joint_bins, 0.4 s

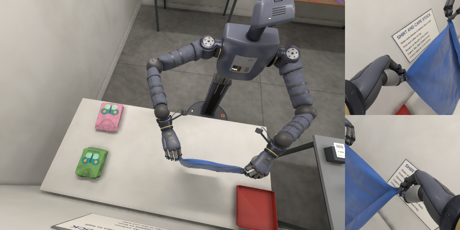R joints 79 61 -72 85 92 -27 -9, 702 -300 532, 50 25 -83, 74 38 56, 0, tips 16 46 122, 21 54 124, 4 55 124, -12 51 122, -28 53 109. L joints 68 27 -57 83 51 -47 24, 710 34 490, 34 -32 -89, -79 41 -45, 0, tips 16 -42 125, 23 -53 126, 4 -49 125, -12 -47 122, -28 -49 109. Torso joints 900. Base. Camera 843 -304 1298, -41 -7 -91, -17 99 1

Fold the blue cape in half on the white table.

133 115 117 111 82 136 176 0 128 128 128 128 128 128 128 128 128 128 128 128 128 128 128 131 108 128 115 72 121 163 0 128 128 128 128 128 128 128 128 128 128 128 128 128 128 128 128 128 128 128
